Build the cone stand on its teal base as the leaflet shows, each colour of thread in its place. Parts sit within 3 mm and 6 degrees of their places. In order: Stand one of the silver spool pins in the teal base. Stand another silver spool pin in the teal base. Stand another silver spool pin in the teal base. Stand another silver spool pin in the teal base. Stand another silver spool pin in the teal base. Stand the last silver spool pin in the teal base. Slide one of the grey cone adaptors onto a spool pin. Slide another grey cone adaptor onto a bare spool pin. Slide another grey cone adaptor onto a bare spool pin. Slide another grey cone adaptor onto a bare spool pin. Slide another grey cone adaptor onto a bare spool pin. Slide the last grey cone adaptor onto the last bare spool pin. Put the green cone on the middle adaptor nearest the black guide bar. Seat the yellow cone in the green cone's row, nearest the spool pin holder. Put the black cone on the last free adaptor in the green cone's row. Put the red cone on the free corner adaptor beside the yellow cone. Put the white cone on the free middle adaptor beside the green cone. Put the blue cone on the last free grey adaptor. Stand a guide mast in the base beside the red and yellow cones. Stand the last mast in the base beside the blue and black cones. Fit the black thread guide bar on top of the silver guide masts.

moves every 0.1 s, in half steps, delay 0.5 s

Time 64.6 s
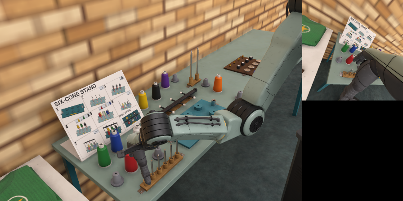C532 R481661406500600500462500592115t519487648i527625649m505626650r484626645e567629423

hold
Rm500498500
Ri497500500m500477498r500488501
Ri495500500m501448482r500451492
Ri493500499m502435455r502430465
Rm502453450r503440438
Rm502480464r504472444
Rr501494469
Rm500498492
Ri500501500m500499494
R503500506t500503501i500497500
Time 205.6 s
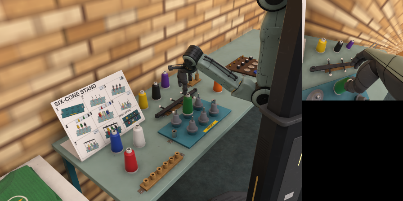C532 R529668549499600503494497600061t519516649i531596650m508596650r487550574e607650491

R408518550501494501500
R411518547500494503500
R418516543500496503500
R432514537503496503500
R446512528
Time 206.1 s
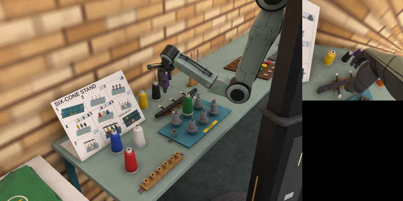C532 R503672563500600503488497599062t519515649i531596650m508597650r487549579e584648501

R465508518501498501500
R479504510
R490504504
hold
R499500501
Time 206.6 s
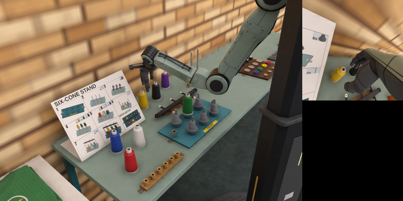C532 R480676576500600503484498599062t519516649i531596650m508597650r487549580e565641510

hold
hold
hold
R501514499t500504500i500496500m500496500
R503528500t500503500i500498500m500498500
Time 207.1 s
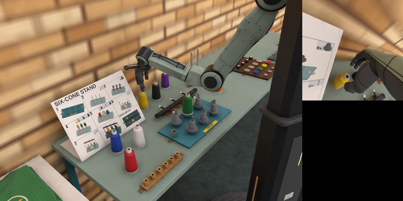C532 R474677579500600503483497598062t519516649i531596650m508597650r487549580e560638512

R503542500t501508500i500496500m500496499r500500498
R500550500t500502500r500499500
R501552499t500503499i500497499m500497499r500499500
R501546499t500499500i500500499m500499500r500500501
R500532500t500499500
R500520500i500501500
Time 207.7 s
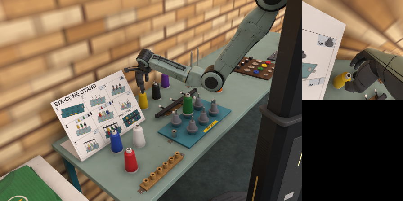C532 R474681579500600503483497598056t519518649i531594650m508594650r487549580e561638512

Rm500501500
hold
R500500500
hold
Rt500502500i500499500m500499500
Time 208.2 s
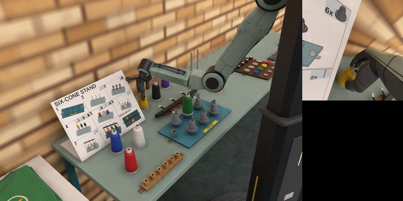C532 R474693579500600503483497598052t520521649i531592649m508592649r487548580e562639511

Rt500505500i500496500m500496500
hold
Rt500504500i500496500m500496500
Rt500504500i500496500m500496500
Rt500499500m500496500
Ri500496500m500496500
Ri500501500m500496500
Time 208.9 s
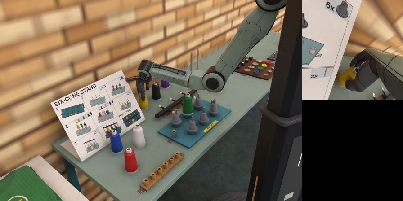C532 R474694579500600503483497598046t520524649i531589650m508589649r487548580e562639511

Rt500499500m500496500
Rt500503500i499500500m500499500
Rt500509499i499496500m500498499r500500498
Rt501515497i499492499m500495498r500500496
R500498500t501515497i500493499m500493498
R500490500t501515497i500492499m500492498r500500496
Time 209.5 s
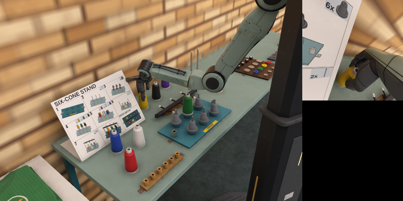C532 R474694579500600503483497598042t520523649i531586650m508584650r487548580e562639511

R501480499t500509498i500494499m500494498r500500497
R507466493499498501500r500500497
R516454482500496500500r500501497
R532450465500494500500t501512498r500501497
R547454448500490500500t501514498i499494499m499494498r500501497
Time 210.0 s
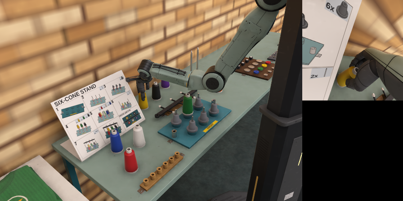C532 R474694579500600503483497598038t520526648i531585650m508583650r487548576e562639511

R555456436500490500500t501516497i499493498m499493498r500501497
R562458429499490499500
R562460426499490499500r500501498
R562460426499490499500i499493499r500502499
R564460428499490499500
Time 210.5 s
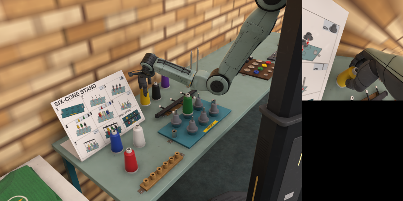C532 R481682571499600503478497597038t520526648i531584650m508583649r487549570e570643507

R565460426499490499500
R565460426499490499500
R562460426499490499500
R559464429497490497500
R555472436497490497500
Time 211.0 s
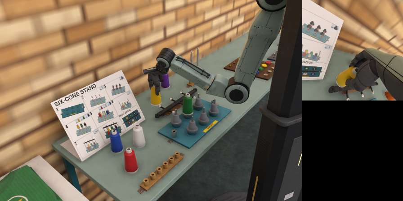C532 R496671553498600503470496595038t520526648i531584650m508583649r487551568e584648499

R545492449499492499500
R534508460
R518516479499498499500
R506518494
R500514500
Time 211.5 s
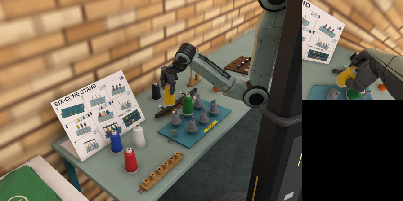C532 R515660532498600503460496592038t520526648i531584650m508583649r487552568e604650492

hold
hold
hold
R499508499
R497518500
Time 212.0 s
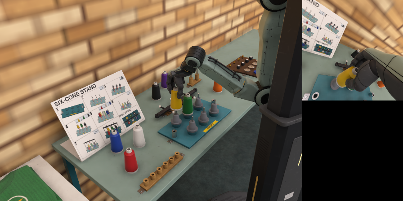C532 R519663527498600503458497591038t520526648i531584650m508583649r487552568e611650491

R500528500
R500536500
R500546500
R500550500
R501548499
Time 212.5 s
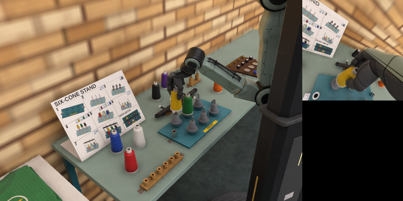C532 R519665527498600502458497591038t520526648i531584650m508583649r487552568e612650491

R501544499
R500532500
R500520500
R500512500
R500508500
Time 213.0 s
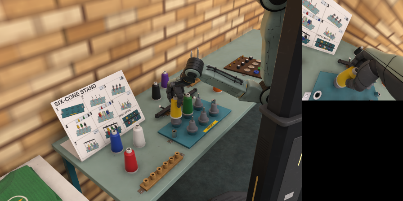C532 R519677527499600502458497591038t520526648i531584650m508583649r487552568e617649491

hold
hold
Rt501511499i499494499m500495499
R500498500t500504500i500498500m500498500
R500496500t500499500i500501500m500501500
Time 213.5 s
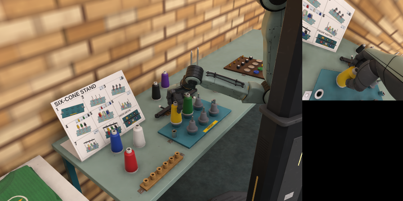C532 R519684527498600502458497591038t520526648i531584650m508583649r487552568e620649490

R500494500
R500490500i500501500
R500484500t500500499i500501500m500501500
R500466500t500497500i500503500m500503500
R500450503t500494500i500507500m500508500r500498503
R496438516500498500500t500491500i500510500m500511500r500499506
